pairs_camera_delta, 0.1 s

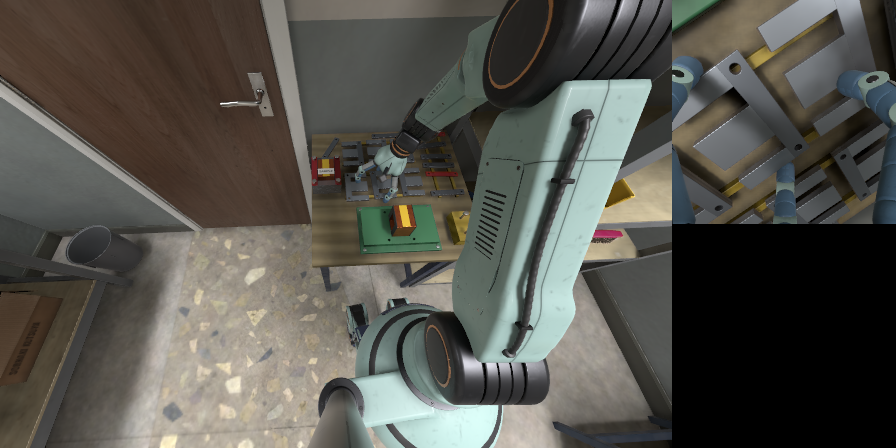R 125 -141 742, -32 41 85, -53 -83 20, 112, tips 0 -73 148, 46 26 147, -57 35 147. Base. Camera 1492, 0 -42 -91

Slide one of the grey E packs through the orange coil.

position x=+0 y=+0 z=+0 grip=-3 thumb thumb_x=+0 thumb_y=+3 thumb_z=-1 index index_x=-4 index_y=-2 index_z=-1 middle middle_x=+1 middle_y=-2 middle_z=-1 | base forward=+0 left=+0 turn_left=+0.0
